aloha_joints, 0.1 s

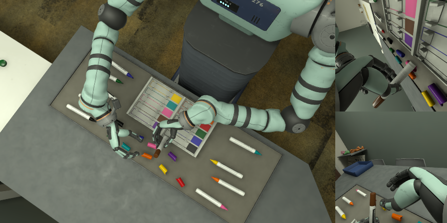R joints 41 30 -26 78 106 -57 36, 557 -52 984, -25 85 -46, 96 27 -3, 29, tips 11 19 104, 18 61 105, 4 61 106. L joints 35 24 -55 103 11 -58 -6, 503 1 902, 83 17 -53, -18 98 4, 11, tips 12 -26 105, 18 -49 105, 4 -49 106. Torso joints 305. Base. Camera 560 63 1893, -16 -10 -98, -54 84 0
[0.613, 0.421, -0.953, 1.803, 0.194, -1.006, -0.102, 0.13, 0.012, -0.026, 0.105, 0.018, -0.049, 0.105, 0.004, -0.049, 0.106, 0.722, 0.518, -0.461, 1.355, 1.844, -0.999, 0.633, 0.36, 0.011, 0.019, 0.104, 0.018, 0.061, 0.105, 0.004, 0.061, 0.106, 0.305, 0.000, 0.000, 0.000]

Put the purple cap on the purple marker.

[0.708, 0.404, -0.871, 1.798, 0.684, -1.154, 0.009, 0.00, 0.014, -0.040, 0.100, 0.018, -0.041, 0.102, 0.004, -0.044, 0.104, 0.708, 0.579, -0.422, 1.403, 1.889, -1.134, 0.294, 0.36, 0.012, 0.018, 0.105, 0.018, 0.060, 0.105, 0.004, 0.061, 0.106, 0.305, 0.000, 0.000, 0.000]
